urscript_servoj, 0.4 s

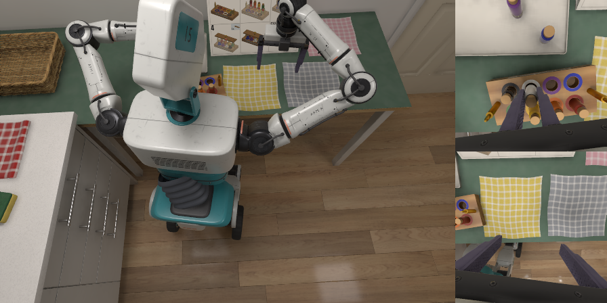R joints 143 58 -108 107 -55 108 -129, 356 -285 217, 0 0 -100, 0 -100 0, 128. L joints 114 30 -97 113 110 -87 98, 374 89 71, 0 0 -100, 30 -96 0, 25. Torso joints 206. Base. Camera -346 -195 1002, 40 6 -92, 12 -99 -2
servoj([2.4897, 1.0077, -1.8775, 1.8710, -0.9646, 1.8861, -2.2555]) # right
rq_move(0) # right
servoj([1.9812, 0.5319, -1.6950, 1.9664, 1.9271, -1.5206, 1.7030]) # left
rq_move(204) # left
set_torso([0.206])
set_base([0.000, 0.000, 0.0000])

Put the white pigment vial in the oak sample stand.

servoj([1.9606, 0.5401, -1.7060, 1.9786, 1.9051, -1.5004, 1.7046]) # left
rq_move(220) # left
